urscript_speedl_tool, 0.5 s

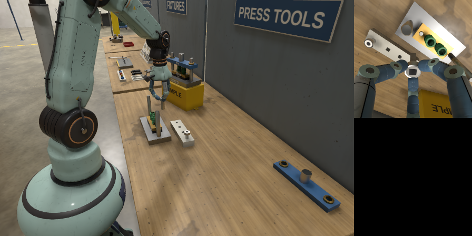R -77 403 901, 1 100 -1, -42 1 91, 21, tips 0 -18 146, 15 9 146, -17 10 146. Base. Camera 608, -1 50 87, 100 2 0

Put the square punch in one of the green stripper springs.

speedl(in_tool([0.068, 0.058, 0.042, 0.00, -0.01, 0.98]), a=5)
rq_move(245)
set_thumb([0.000, -0.003, 0.002])
set_index([0.000, 0.000, 0.000])
set_middle([-0.001, -0.004, -0.001])
set_base([0.000, 0.000, 0.000])
